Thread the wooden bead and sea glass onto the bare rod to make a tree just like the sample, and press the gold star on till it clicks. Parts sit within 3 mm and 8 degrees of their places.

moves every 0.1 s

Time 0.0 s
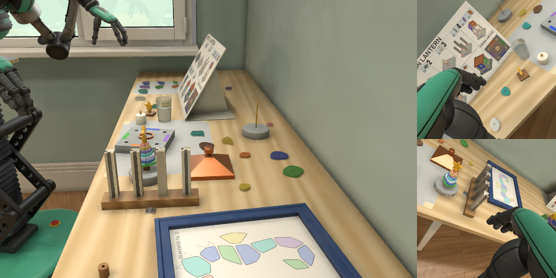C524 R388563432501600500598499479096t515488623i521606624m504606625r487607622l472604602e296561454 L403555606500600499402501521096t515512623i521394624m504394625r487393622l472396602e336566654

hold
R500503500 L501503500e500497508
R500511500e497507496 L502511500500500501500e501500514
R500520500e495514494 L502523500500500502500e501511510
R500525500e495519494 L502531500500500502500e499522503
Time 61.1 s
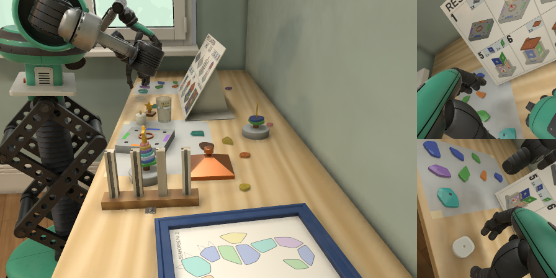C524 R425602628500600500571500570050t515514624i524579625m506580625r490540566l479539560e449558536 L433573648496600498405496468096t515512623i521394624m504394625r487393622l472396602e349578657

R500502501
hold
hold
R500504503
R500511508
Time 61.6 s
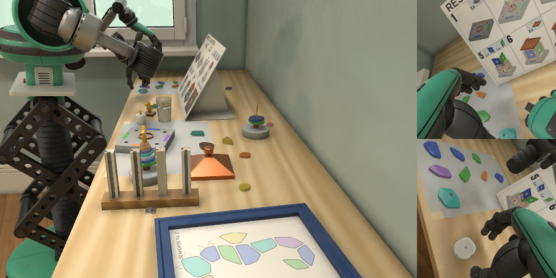C524 R425604629500600500571500570050t515514624i524579625m506580625r490540566l479539560e448559536 L433573648496600498405496468096t515512623i521394624m504394625r487393622l472396602e349578657

R500517510
R501522510e488515503
R500522507e487518500
R500518503500500501500
R500510501
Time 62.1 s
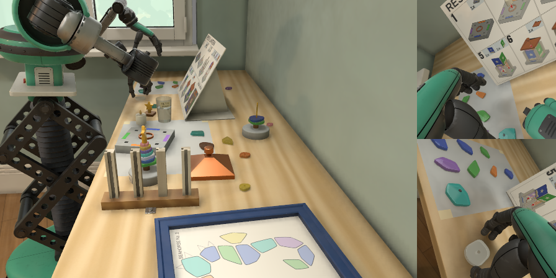C524 R425614633499600500571501570050t515514624i524579625m506580625r490540566l479539560e443565537 L433573648496600498405496468096t515512623i521394624m504394625r487393622l472396602e349578657

hold
hold
hold
R500501500
R500503500500500499500e496506498
R500505500e494509497
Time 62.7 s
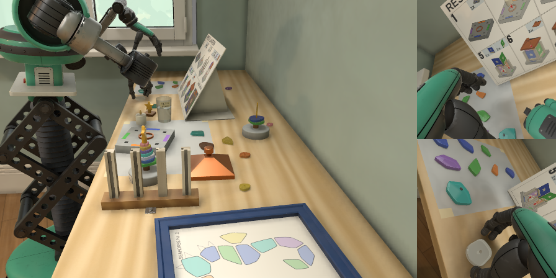C524 R425616633500600500571500570050t515514624i524579625m506580625r490540566l479539560e442566537 L433573648496600498405496468096t515512623i521394624m504394625r487393622l472396602e349578657

R500505500e494509497
R500504500e496506497
R500504500
R500504500
R500500500i500501500
hold
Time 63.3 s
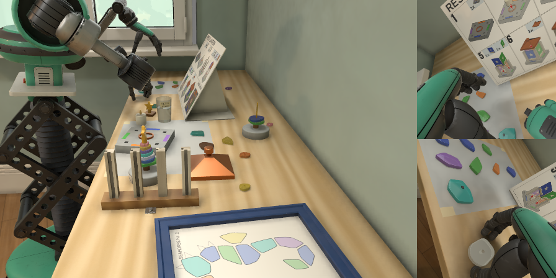C524 R425617633500600500571500570050t515514624i524579625m506580625r490540566l479539560e440569536 L433573647496600498405496468096t515512623i521394624m504394625r487393622l472396602e349578657

R500500500
hold
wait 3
R500501499t500503500i500497500m500497500
Rt500505500i500495500m500495500
Rm500495500
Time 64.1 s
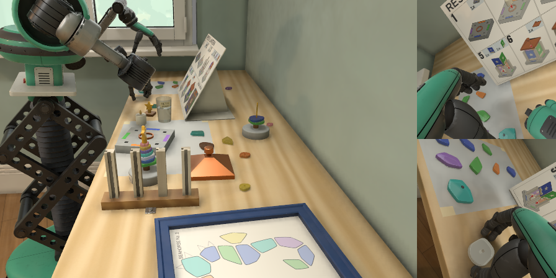C524 R425617633500600500571500570047t515516624i524578625m506577625r490540566l479539560e440569536 L433573648496600498405496468096t515512623i521394624m504394625r487393622l472396602e349578657

R500501500t500505500i500495500m500495500
Rt500504500i500495500m500495500
Rt500504500i500495500m500495500
Rt500499500i500495500m500501500
Rt500501500i500499500m500499500
Rt500506499i499498499m500497499r500500499l500500499
Rt501508499m500496499r500500497l501500497
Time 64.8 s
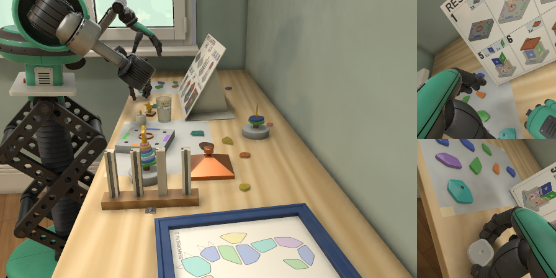C524 R425617633500600500571500570040t515518625i524573625m506572626r490540566l479539559e440569536 L433573648496600498405496468096t515512623i521394624m504394625r487393622l472396602e349578657

Ri500497499
Ri500497500r500500497l501500497
Rr500500497
Rl500501498
hold
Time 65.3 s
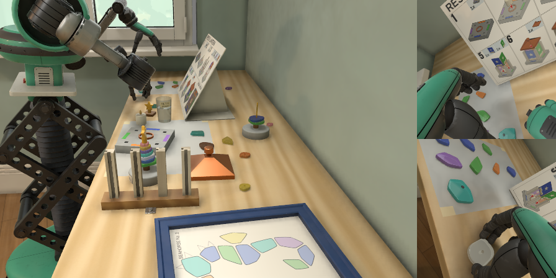C524 R425617633500600500571500570038t515518624i524572625m506572625r490540561l479540555e440569536 L433573648496600498405496468096t515512623i521394624m504394625r487393622l472396602e349578657

R500500500r500501498l500501499
R500496500
R500491500
R500481500
R500472498
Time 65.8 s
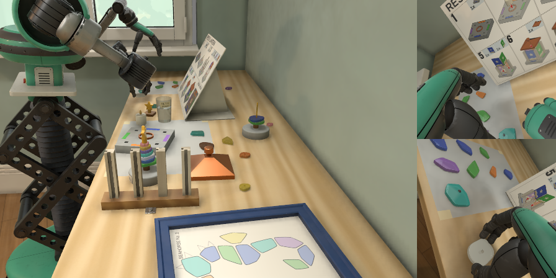C524 R425612633500600500571500570038t515519624i524572626m506572625r490541560l479540554e441568536 L433573648496600498405496468096t515512623i521394624m504394625r487393622l472396602e349578657

R502464488
R504461476e516491485
R505463464e520491476
R507467457
R509470453
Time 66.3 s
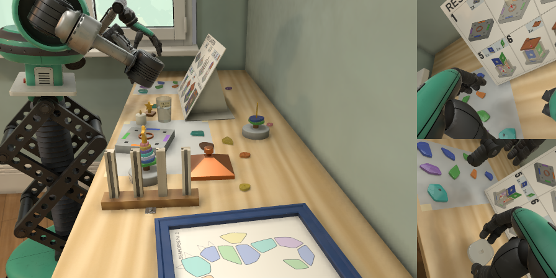C524 R428593617501600501571499570038t515519624i524572626m506572625r490541560l479540554e449564527 L433573648496600498405496468096t515512623i521394624m504394625r487393622l472396602e349578657

R512472453
R518476453
R524480454e514490452
R530485455499500501500t499506499r500501499l500500499e511488447
R534488457e506488444
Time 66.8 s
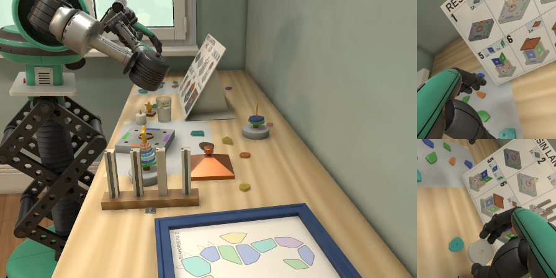C524 R439582593500600501571499570038t515519624i524572626m506572625r490541559l478540554e456560504 L433573648496600498405496468096t515512623i521394624m504394625r487393622l472396602e349578657

R538492459e500487442
R541495462e496485443
R543498463
R543500464
R544500465
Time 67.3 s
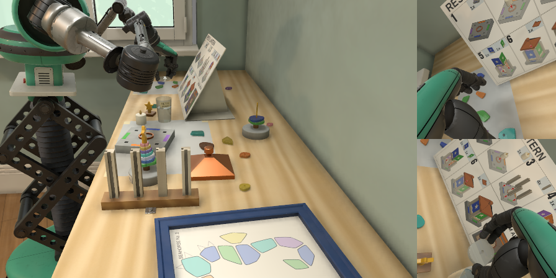C524 R461580573500600500571500570038t514519624i524572626m506572625r490542559l478540553e452553475 L433573648496600498405496468096t515512623i521394624m504394625r487393622l472396602e349578657

R544500466
R544500466
R544500466
R544500466
R545500467
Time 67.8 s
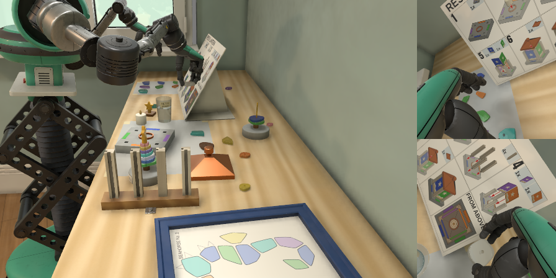C524 R484580555501600500571500571038t514519624i524572626m506572625r490542559l478540553e444544457 L433573648496600498405496468096t515512623i521394624m504394625r487393622l472396602e349578657

R546500468
R546500468
R547500470501500500500t501506499
R547500471e501494499
R548500472
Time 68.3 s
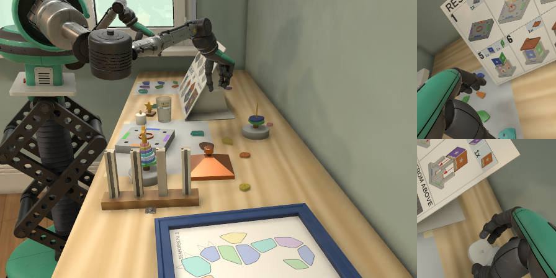C524 R509581539500600501571499571038t515519624i524572626m506572625r490542559l478540553e442540453 L433573648496600498405496468096t515512623i521394624m504394625r487393622l472396602e349578657

R548499472
R548500474
R549500474
R547500476
R543499478
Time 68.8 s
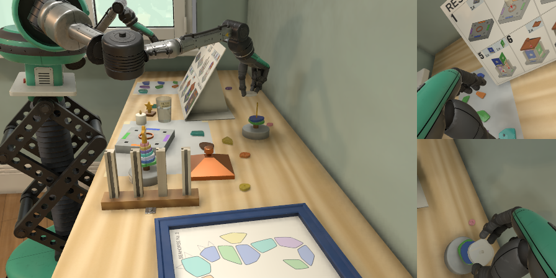C524 R534581525500600501571499571038t515519624i524572626m506572625r490542559l478540553e448542460 L433573648496600498405496468096t515512623i521394624m504394625r487393622l472396602e349578657

R534499483
R524499488
R512500494
hold
hold
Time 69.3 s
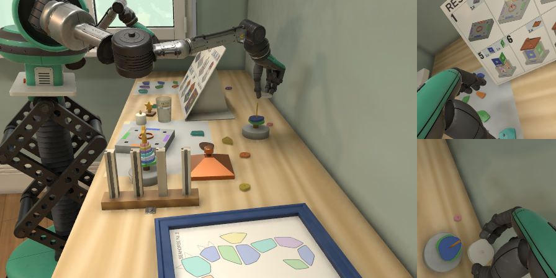C524 R543581520500600501571499570038t515519624i524572626m506572625r490542559l478540553e452542466 L433573648496600498405496468096t515512623i521394624m504394625r487393622l472396602e349578657

hold
R496502507499500500500
R493505514
R492508518
R492509517
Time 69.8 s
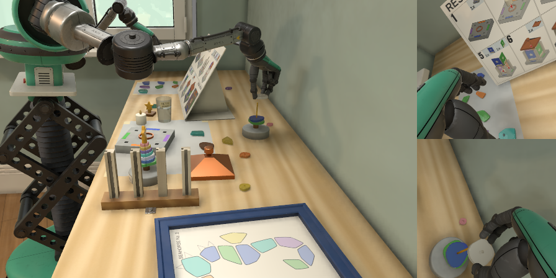C524 R540583526500600500571500570038t515519624i524572626m506572625r490542559l478540553e452543467 L433573648496600498405496468096t515512623i521394624m504394625r487393622l472396602e349578657

R494509512
R497509506500500501500
R499506502
hold
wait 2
R500501499
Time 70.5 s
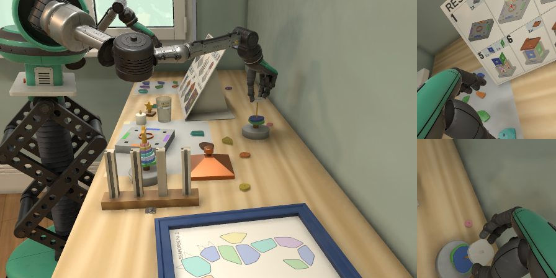C524 R539586529500600500571500570038t515519624i524572626m506572625r490542559l478540553e452544468 L433573648496600498405496468096t515512623i521394624m504394625r487393622l472396602e349578657

R500503499
R500505500500500499500
R500505500
R500505500
R500505500
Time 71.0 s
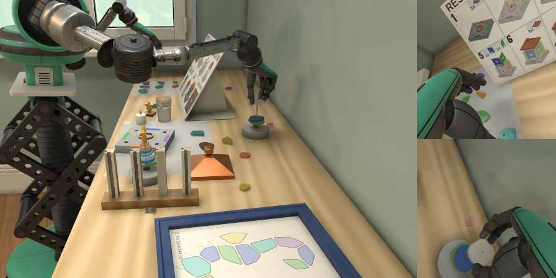C524 R539589528500600500571500570038t515519624i524572626m506572625r490542559l478540553e452545467 L433573648496600498405496468096t515512623i521394624m504394625r487393622l472396602e349578657

R500506500
R500506500
R499505500e500498499
R499505500
R500504500
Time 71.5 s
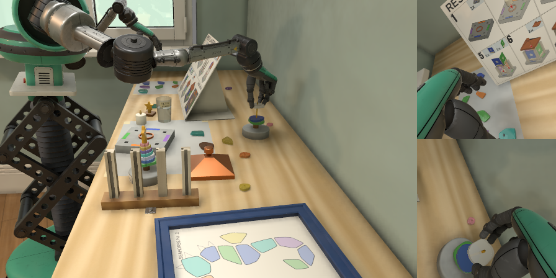C524 R539592528501600500571500570038t515519624i524572626m506572625r490542559l478540553e451545467 L433573648496600498405496468096t515512623i521394624m504394625r487393622l472396602e349578657

R500506500
R500505500
R500505500
R500505500
R500505500
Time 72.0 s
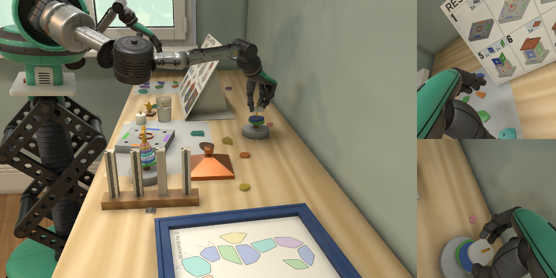C524 R539595528500600500571500570038t515519624i524572626m506572625r490542559l478540553e451546468 L433573648496600498405496468096t515512623i521394624m504394625r487393622l472396602e349578657

R500505500
R499505500
R499505500
R500505500
R500505500
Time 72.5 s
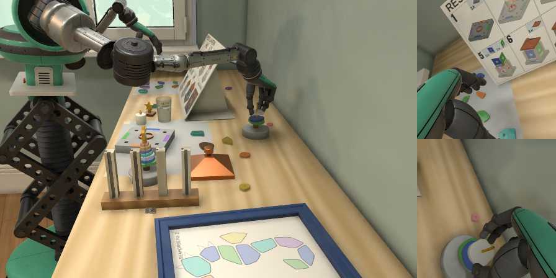C524 R539598528500600500571500570038t515519624i524572626m506572625r490542559l478540553e451547468 L433573648496600498405496468096t515512623i521394624m504394625r487393622l472396602e349578657

R500505500
R500505500
R500505500
R500505500
R500505500
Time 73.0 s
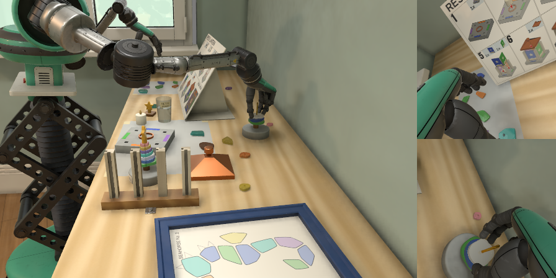C524 R539601528500600500571500570038t515519624i524572626m506572625r490542559l478540553e451548469 L433573648496600498405496468096t515512623i521394624m504394625r487393622l472396602e349578657

R500505500
R499506499
R500500500
hold
R500500500
